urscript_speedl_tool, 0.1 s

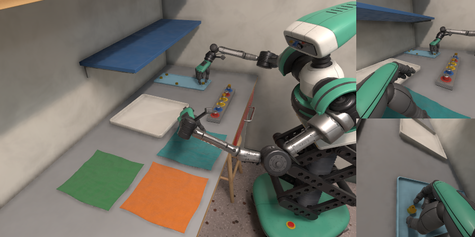R 131 739 1513, 0 100 0, -81 0 -58, 19, tips 15 23 124, 15 71 126, 6 43 74, -10 41 66, -21 39 60. L 56 645 929, 42 74 52, 42 35 -84, 96, tips 15 12 123, 21 -106 124, 4 -106 125, -12 -107 122, -28 -104 102. Base. Camera 760, -3 56 83, 100 5 0

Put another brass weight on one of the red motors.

speedl(in_tool([0.006, -0.006, 0.011, 0.00, 0.00, 0.00]), a=5) # right
rq_move(204) # right
set_thumb([0.000, 0.000, 0.000]) # right
set_index([0.000, 0.000, 0.000]) # right
set_middle([0.000, 0.000, 0.000]) # right
set_ring([0.000, 0.000, 0.000]) # right
set_little([0.000, 0.000, 0.000]) # right
speedl(in_tool([0.000, 0.000, 0.000, 0.00, 0.00, 0.00]), a=5) # left
rq_move(0) # left
set_thumb([0.000, 0.000, 0.000]) # left
set_index([0.000, 0.000, 0.000]) # left
set_middle([0.000, 0.000, 0.000]) # left
set_ring([0.000, 0.000, 0.000]) # left
set_little([0.000, 0.000, 0.000]) # left
set_base([0.000, 0.000, 0.00])
